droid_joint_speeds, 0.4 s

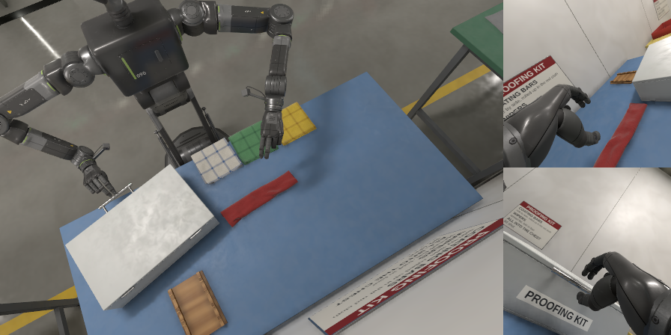R joints 15 88 -82 116 -94 -71 155, 343 -362 984, 86 19 -48, 47 11 88, 33, tips 15 23 125, 24 71 126, 6 71 125, -10 40 66, -21 39 60. L joints 65 66 -69 106 80 -26 6, 537 221 1098, 34 -34 -88, -75 46 -47, 60, tips 15 -9 124, 24 -84 125, 6 -84 125, -10 -40 66, -22 -39 59. Torso joints 391. Base. Camera 935 14 2019, -36 13 -92, 48 87 -6

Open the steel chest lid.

[0.04, -0.11, 0.04, -0.10, 0.02, 0.07, 0.00, 0.86, 0.001, 0.020, -0.004, -0.001, -0.013, -0.003, 0.000, -0.011, -0.003, 0.000, 0.000, -0.003, -0.001, -0.002, -0.003, 0.00, 0.00, 0.00, 0.00, 0.00, 0.00, 0.00, 0.37, 0.000, 0.000, 0.000, 0.000, 0.000, 0.000, 0.000, 0.000, 0.000, 0.000, 0.000, 0.000, 0.000, 0.000, 0.000, 0.000, 0.000, 0.000, 0.000]
